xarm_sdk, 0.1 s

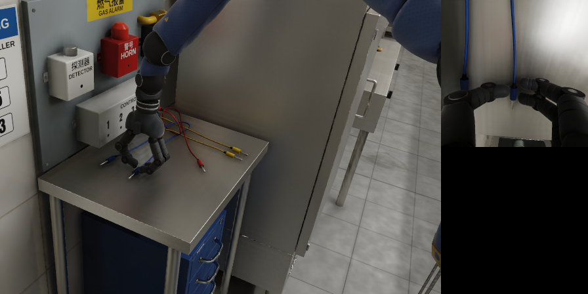R 285 -919 10, 12 6 -99, -49 87 0, 15, tips 0 -19 158, 15 18 160, -15 18 160. Base. Camera 818 -37 701, -60 -63 -50, -77 62 13
arm.set_servo_cartesian([285.2, -919.4, 10.1, -179.7, 7.7, -150.4])
arm.set_gripper_position(82)
arm.move_thumb(0.0, -19.3, 157.8)
arm.move_index(15.2, 18.0, 159.7)
arm.move_middle(-15.2, 17.9, 159.7)
base.move(0.0, 0.0, 0.0)

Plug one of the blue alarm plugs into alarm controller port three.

arm.set_servo_cartesian([285.9, -919.3, 4.2, -179.7, 7.6, -150.4])
arm.set_gripper_position(84)
arm.move_thumb(0.0, -19.7, 158.1)
arm.move_index(15.2, 18.2, 160.4)
arm.move_middle(-15.2, 18.1, 160.4)
base.move(0.0, 0.1, 0.0)
